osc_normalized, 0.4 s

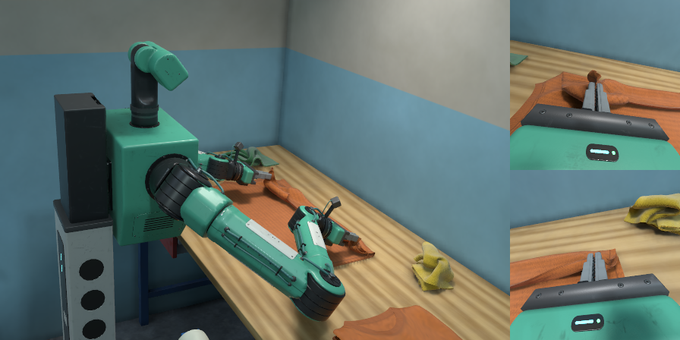R 651 -206 854, 91 0 -41, 0 -100 2, 3. L 592 252 886, 97 0 -26, 0 -100 0, 3. Base. Camera -392 -1460 1696, 44 82 -37, 89 -45 6

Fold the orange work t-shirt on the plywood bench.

[-0.060, 0.000, -0.050, 0.001, 0.089, -0.001, 1.00, -0.119, 0.003, -0.121, -0.002, 0.170, -0.001, 0.98, 0.000, 0.000, 0.000]
